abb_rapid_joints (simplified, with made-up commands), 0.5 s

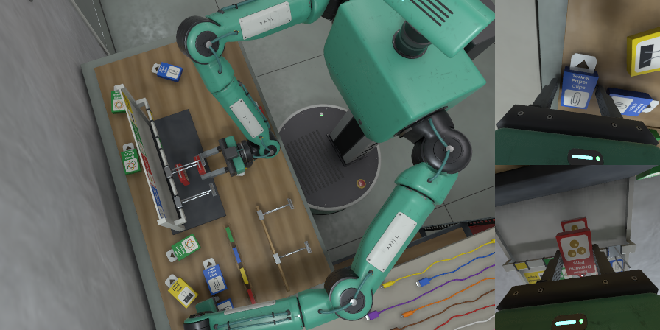R joints 100 1 -138 113 10 -109 -39, 602 -28 1007, 100 -10 -1, 10 100 0, 51. L joints 76 32 -80 47 81 -94 9, 740 379 904, -18 2 -98, -9 -100 0, 68. Torso joints 674. Base. Camera 595 251 2051, -11 -21 -97, -90 44 1
T_ROB_R: MoveAbsJ [99.6,1.1,-138.0,112.9,10.4,-108.5,-38.6], v10, fine, tool0;
T_ROB_R: g_MoveTo 50.8;
T_ROB_L: MoveAbsJ [76.2,32.0,-79.6,46.8,80.9,-93.9,9.3], v10, fine, tool0;
T_ROB_L: g_MoveTo 68.3;
Set_torso [674.5];
Set_base [0.0,0.0,0.0];

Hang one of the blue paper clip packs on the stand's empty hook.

T_ROB_R: MoveAbsJ [95.9,5.9,-134.2,107.9,4.3,-103.5,-45.0], v80, fine, tool0;
T_ROB_R: g_MoveTo 47.2;
T_ROB_L: MoveAbsJ [76.1,32.2,-79.6,47.0,81.0,-93.9,9.4], v10, fine, tool0;
Set_base [0.1,0.2,0.0];
